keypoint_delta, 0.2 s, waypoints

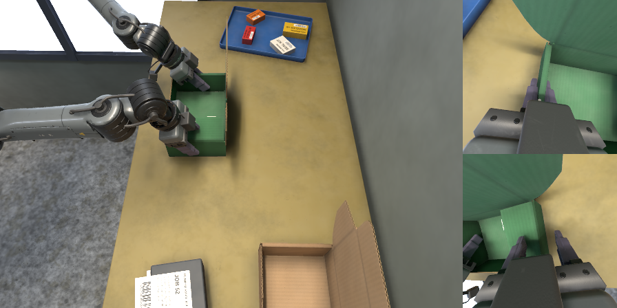R -99 706 465, 34 93 17, 1 17 -98, 60. L -84 768 712, 60 80 0, 1 -1 -100, 13. Base. Camera 800, 0 86 51, 100 0 0

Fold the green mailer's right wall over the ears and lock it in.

R505522523500500503500501494 L496509500502498509502498491 B500500500
